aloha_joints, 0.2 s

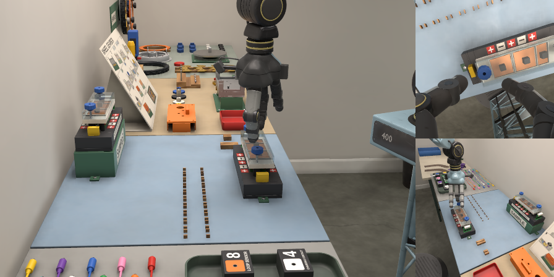R joints 68 15 57 129 -21 45 134, 492 -140 164, -2 -4 -100, -65 -76 4, 51, tips 0 -38 176, 30 123 158, 0 36 178, -30 122 159. Torso joints 476. Camera 1043 862 558, -37 -86 -35, -92 39 0
[1.191, 0.254, 1.001, 2.259, -0.361, 0.794, 2.333, 0.34, 0.000, -0.038, 0.176, 0.030, 0.123, 0.158, 0.000, 0.036, 0.178, -0.030, 0.122, 0.159, 0.476]

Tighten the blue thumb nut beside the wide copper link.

[1.226, 0.227, 1.033, 2.190, -0.308, 0.877, 2.276, 0.46, 0.000, -0.048, 0.176, 0.030, 0.125, 0.157, 0.000, 0.045, 0.178, -0.030, 0.125, 0.157, 0.476]
